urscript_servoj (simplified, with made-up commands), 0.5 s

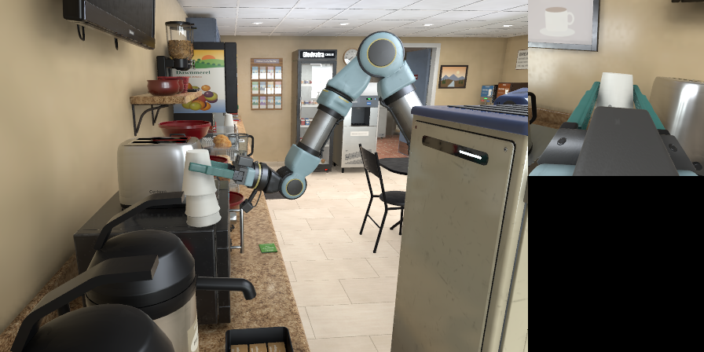R joints 34 25 22 129 -28 -77 4, 770 -190 1317, 95 19 26, 20 -98 0, 59. Torso joints 781. Camera 681 650 1502, -8 -96 -25, -100 9 0
servoj([0.6019, 0.4358, 0.3821, 2.2573, -0.4906, -1.3372, 0.0759])
rq_move(68)
set_torso([0.781])

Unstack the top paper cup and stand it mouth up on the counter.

servoj([0.6032, 0.4282, 0.3830, 2.2575, -0.4901, -1.3315, 0.0809])
rq_move(69)
